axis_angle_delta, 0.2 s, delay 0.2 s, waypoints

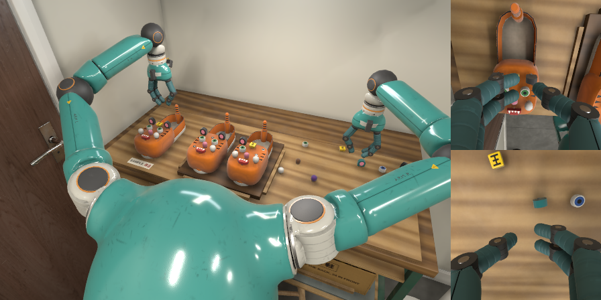R 515 -405 101, 0 1 -100, -17 -99 -1, 21, tips 0 -20 145, 12 18 146, -12 18 146. L 566 283 187, 0 1 -100, -19 -98 0, 16, tips 0 17 146, 12 -16 147, -12 -16 146. Base. Camera -271 -163 678, 76 20 -62, 23 -97 -3

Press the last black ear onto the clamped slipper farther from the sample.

right position: 1.0 -5.0 -0.7; rotation: 0.00 0.00 -1.00 11.0; gripper: 2.0; thumb: 0.0 0.0 0.0; index: 0.0 -0.1 0.0; middle: 0.0 0.0 0.0
left position: 0.0 0.0 0.0; rotation: -0.52 0.25 -0.82 0.5; gripper: 1.5; thumb: 0.0 0.0 0.0; index: 0.0 0.0 0.0; middle: 0.0 0.0 0.0
base: 0.0 0.0 0.0
